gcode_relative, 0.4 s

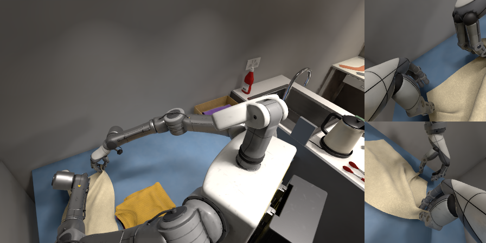R 750 96 69, 0 0 -100, 42 91 0, 1, tips 18 46 131, 26 63 135, 7 62 134, -11 59 131. L 784 264 61, 4 -1 -100, -98 21 -4, 44, tips 14 -21 134, 25 -81 136, 7 -81 135, -12 -81 132. Base. Camera -17 428 1081, 44 -61 -66, -78 -62 5

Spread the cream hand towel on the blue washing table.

T1 G91 G1 X0.0 Y0.0 Z0.0 A0.0 B0.0 C0.0 S0.0
T2 G91 G1 X1.8 Y-0.2 Z-31.7 A0.2 B0.1 C-0.9 S43.7
